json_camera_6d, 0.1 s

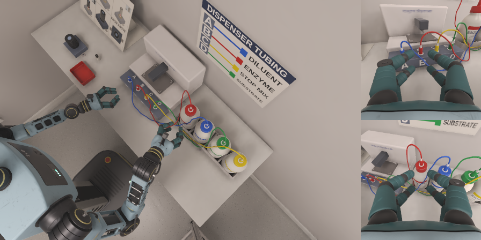R -24 40 914, 44 -58 69, 86 50 -13, 24, tips 19 -20 131, 19 20 131, -19 20 131, -19 -20 131. L -334 -130 1158, 88 -39 26, 45 86 -22, 24, tips 19 21 131, 19 -20 131, -19 -20 131, -19 21 131. Base. Camera 1197, 1 -26 -97
{"right": {"position": [-0.024, 0.040, 0.914], "rotation": [0.264, -0.648, -0.715, 0.858, 0.497, -0.133], "gripper": 0.024, "thumb": [0.019, -0.020, 0.131], "index": [0.019, 0.020, 0.131], "middle": [-0.019, 0.020, 0.131], "ring": [-0.019, -0.020, 0.131]}, "left": {"position": [-0.334, -0.130, 1.158], "rotation": [0.141, -0.317, -0.938, 0.450, 0.864, -0.224], "gripper": 0.024, "thumb": [0.019, 0.021, 0.131], "index": [0.019, -0.020, 0.131], "middle": [-0.019, -0.020, 0.131], "ring": [-0.019, 0.021, 0.131]}, "base": [0.000, 0.000, 0.000]}

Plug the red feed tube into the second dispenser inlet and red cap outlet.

{"done": true}
